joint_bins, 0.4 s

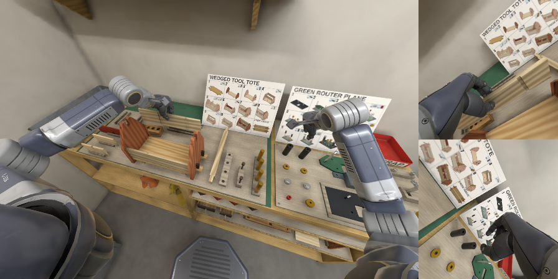R joints 50 61 -57 101 27 -93 13, 559 -322 212, 8 -34 -94, 100 4 7, 11, tips 15 29 124, 15 66 125, 7 43 74, -10 40 66, -21 39 59. L joints 62 84 -79 95 66 -62 27, 576 271 213, 11 -2 -99, -98 15 -11, 5, tips 15 -37 124, 24 -57 125, 6 -57 125, -10 -42 56, -22 -42 51. Torso joints 624. Base. Head 9 49. Camera 112 12 622, 65 10 -75, 15 -99 0

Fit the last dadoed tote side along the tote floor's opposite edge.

128 128 128 128 128 128 128 30 128 128 128 128 128 128 128 128 128 128 128 128 128 128 128 128 130 128 127 136 122 121 0 128 128 128 128 128 128 128 128 128 128 128 128 128 128 128 128 128 128 128 128 128
